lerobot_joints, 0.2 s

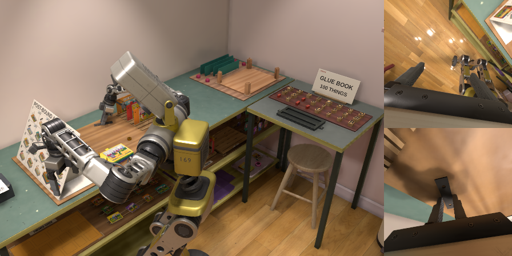R joints 88 49 -116 43 -49 54 -54, 593 -452 24, 33 23 -92, -57 82 0, 22. L joints 23 117 6 116 127 -104 26, 271 379 329, 0 0 -100, 0 -100 0, 110. Torso joints 370. Base. Camera -422 1243 1185, 23 -81 -54, -96 -27 -1
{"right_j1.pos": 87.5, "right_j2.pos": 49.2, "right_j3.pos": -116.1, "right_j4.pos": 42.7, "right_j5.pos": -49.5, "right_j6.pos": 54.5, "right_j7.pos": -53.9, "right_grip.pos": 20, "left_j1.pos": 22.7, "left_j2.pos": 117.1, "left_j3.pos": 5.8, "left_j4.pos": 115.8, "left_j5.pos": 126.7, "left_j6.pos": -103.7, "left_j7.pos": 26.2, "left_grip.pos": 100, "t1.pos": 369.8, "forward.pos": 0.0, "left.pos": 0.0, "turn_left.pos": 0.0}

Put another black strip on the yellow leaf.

{"right_j1.pos": 89.2, "right_j2.pos": 49.9, "right_j3.pos": -116.2, "right_j4.pos": 44.1, "right_j5.pos": -50.2, "right_j6.pos": 55.6, "right_j7.pos": -53.3, "right_grip.pos": 15, "left_j1.pos": 22.8, "left_j2.pos": 117.1, "left_j3.pos": 5.7, "left_j4.pos": 115.8, "left_j5.pos": 126.7, "left_j6.pos": -103.7, "left_j7.pos": 26.2, "left_grip.pos": 100, "t1.pos": 369.7, "forward.pos": 0.0, "left.pos": 0.0, "turn_left.pos": 0.0}
